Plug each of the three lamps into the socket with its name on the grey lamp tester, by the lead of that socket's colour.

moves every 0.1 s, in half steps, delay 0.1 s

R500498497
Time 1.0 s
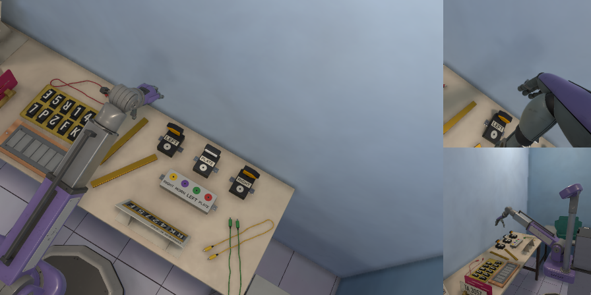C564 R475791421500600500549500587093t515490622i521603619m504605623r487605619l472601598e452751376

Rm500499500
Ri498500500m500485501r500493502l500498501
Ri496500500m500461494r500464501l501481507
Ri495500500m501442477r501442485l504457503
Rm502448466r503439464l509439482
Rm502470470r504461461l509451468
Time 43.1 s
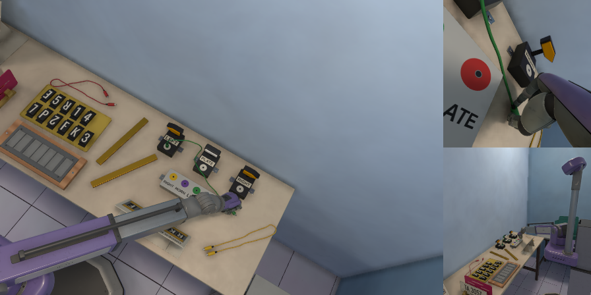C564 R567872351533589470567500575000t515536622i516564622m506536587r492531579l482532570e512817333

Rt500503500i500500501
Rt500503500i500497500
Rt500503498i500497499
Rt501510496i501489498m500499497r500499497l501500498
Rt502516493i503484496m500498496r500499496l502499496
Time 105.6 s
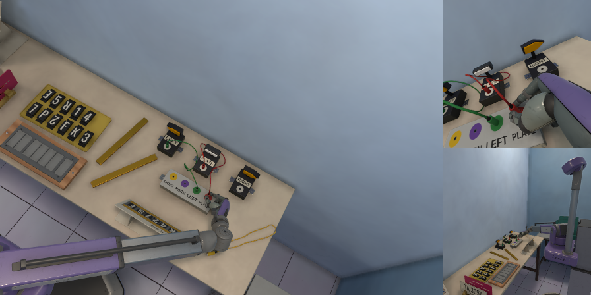C564 R542859361441554560579523557000t514540622i516564623m507533570r492529564l483531556e527821307

Rt500510496i501491498
Rt501512495i502489498
Rt501514494i502487497
Rt501516493i502485496
Rt502517492i502483495
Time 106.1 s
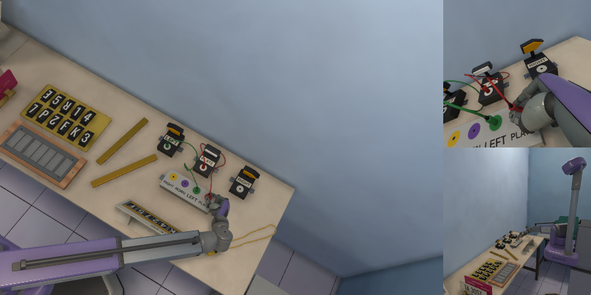C564 R542860360441554561579523557000t514541621i516564623m507533570r492529564l483531556e527821307

R499502498t502518492i502482495
R499504498502500499500
R497508500
R497512500
R497514500
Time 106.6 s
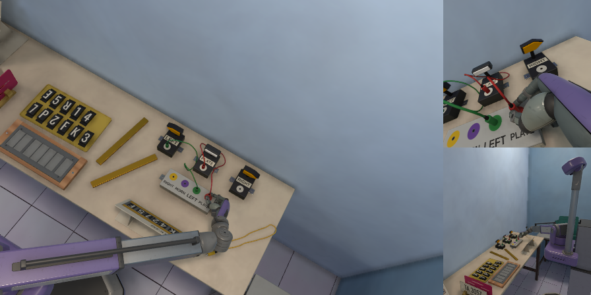C564 R542861360442553561579522557000t514541621i516564622m507533570r492529564l483531556e527823307

R496514498
R496514498
R497518500
R497518500
R496514501
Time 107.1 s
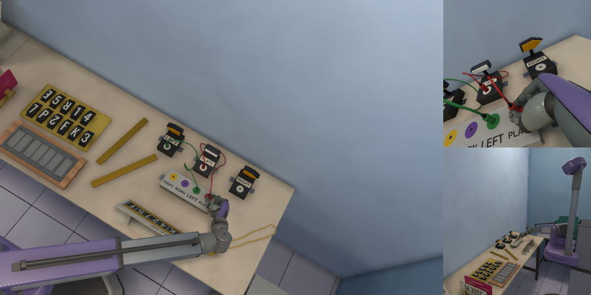C564 R543862360442553561579521557000t515541621i516564622m507533570r492529564l483531556e527824306

hold
R495508504
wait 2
R496502501
R497498500
R499496498
